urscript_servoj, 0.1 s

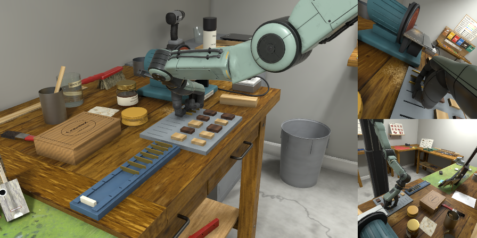R joints 6 40 40 -46 -77 101, 728 -221 11, 11 -14 -98, -9 -99 13, 0, tips 22 47 128, 25 63 130, 8 53 84, -13 48 75. Torso joints 770. Base. Camera 151 649 463, 52 -75 -41, -83 -56 -2
servoj([0.1089, 0.6919, 0.7062, -0.7957, -1.3369, 1.7548])
rq_move(255)
set_thumb([0.022, 0.047, 0.128])
set_index([0.025, 0.063, 0.130])
set_middle([0.008, 0.053, 0.084])
set_ring([-0.013, 0.048, 0.075])
set_torso([0.770])
set_base([0.000, 0.000, 0.0000])

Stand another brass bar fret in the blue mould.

servoj([0.1102, 0.6711, 0.7720, -0.7853, -1.3689, 1.7202])
set_thumb([0.024, 0.057, 0.123])
set_index([0.027, 0.054, 0.125])
set_middle([0.008, 0.053, 0.080])
set_ring([-0.013, 0.048, 0.072])
set_base([0.000, 0.000, -0.0002])
